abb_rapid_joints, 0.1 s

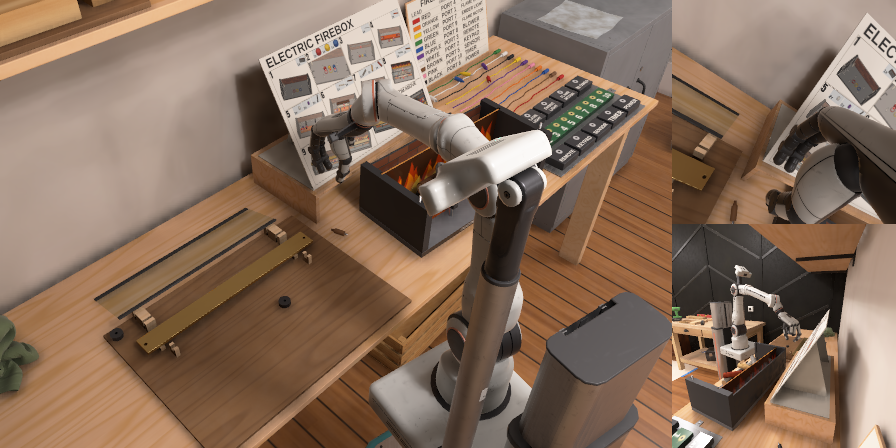R joints 7 0 105 0 45 -32, 634 -15 199, -1 0 -100, 99 11 -1, 37, tips 21 37 176, 34 95 178, 9 96 178, -14 57 94, -30 55 85. Torso joints 411. Base. Camera -438 666 1199, 61 -40 -68, -54 -84 0
MoveAbsJ [6.5,0.4,105.2,0.2,45.3,-31.5], vmax, fine, tool0;
g_MoveTo 36.9;
Set_thumb [20.8,37.4,176.1];
Set_index [33.5,95.4,177.7];
Set_middle [9.2,95.8,177.8];
Set_ring [-13.9,56.8,94.1];
Set_little [-30.0,55.1,84.8];
Set_torso [410.6];
Set_base [0.0,0.0,0.0];

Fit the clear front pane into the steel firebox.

MoveAbsJ [0.2,0.4,106.5,-3.7,42.6,-22.2], vmax, fine, tool0;
g_MoveTo 37.0;
Set_thumb [20.9,37.3,176.1];
Set_index [33.5,95.5,177.7];
Set_ring [-13.9,56.8,94.2];
Set_little [-29.9,55.2,84.5];
